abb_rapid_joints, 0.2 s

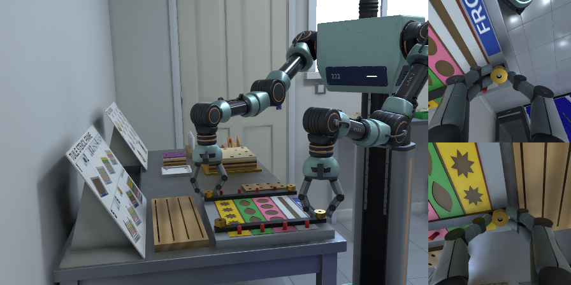R joints 55 -7 33 -4 -88 47, 666 -164 58, 0 0 -100, 76 -65 0, 24, tips 0 -21 145, 12 18 146, -12 20 147. L joints 31 -8 75 -8 -106 -56, 575 176 58, 0 0 -100, -53 85 0, 24, tips 0 21 146, 12 -20 147, -12 -19 146. Torso joints 800. Base. Camera 1436 765 450, -64 -74 -20, -75 66 -3
T_ROB_R: MoveAbsJ [55.2,-6.9,33.1,-3.8,-88.1,46.5], vmax, fine, tool0;
T_ROB_R: g_MoveTo 23.6;
T_ROB_R: Set_thumb [0.0,-21.5,145.4];
T_ROB_R: Set_index [11.5,18.4,146.4];
T_ROB_R: Set_middle [-11.5,20.0,146.8];
T_ROB_L: MoveAbsJ [31.3,-8.4,74.8,-7.6,-106.3,-55.6], vmax, fine, tool0;
T_ROB_L: g_MoveTo 23.6;
T_ROB_L: Set_thumb [0.0,21.3,145.9];
T_ROB_L: Set_index [11.5,-20.1,147.2];
T_ROB_L: Set_middle [-11.5,-18.8,146.2];
Set_torso [800.4];
Set_base [0.0,0.0,0.0];

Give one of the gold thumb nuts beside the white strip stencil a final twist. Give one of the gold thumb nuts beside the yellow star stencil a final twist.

T_ROB_R: MoveAbsJ [55.3,-6.9,32.9,-3.7,-88.1,46.6], vmax, fine, tool0;
T_ROB_R: g_MoveTo 29.5;
T_ROB_R: Set_thumb [0.0,-24.5,145.4];
T_ROB_R: Set_index [11.5,22.4,146.4];
T_ROB_R: Set_middle [-11.5,25.0,146.8];
T_ROB_L: MoveAbsJ [31.4,-8.4,74.7,-7.6,-106.3,-55.8], vmax, fine, tool0;
T_ROB_L: g_MoveTo 29.1;
T_ROB_L: Set_thumb [0.0,24.3,145.9];
T_ROB_L: Set_index [11.5,-24.1,147.2];
T_ROB_L: Set_middle [-11.5,-22.8,146.2];
Set_base [0.0,-0.1,0.0];
